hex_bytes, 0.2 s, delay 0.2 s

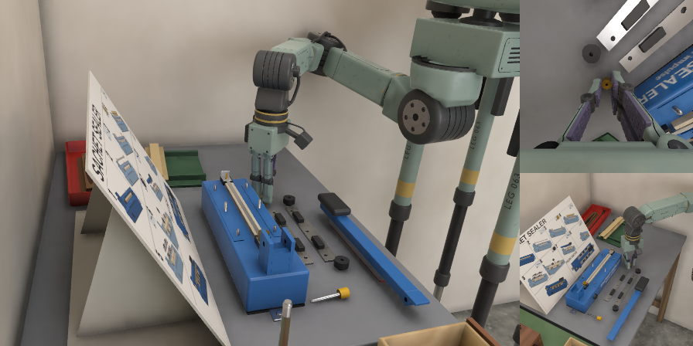R 40 414 865, 0 100 1, -45 1 -89, 14. Base. Camera 1201, 3 40 92, 100 -7 0

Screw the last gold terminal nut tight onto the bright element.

7FF8036C08007FE7C6E93800800800
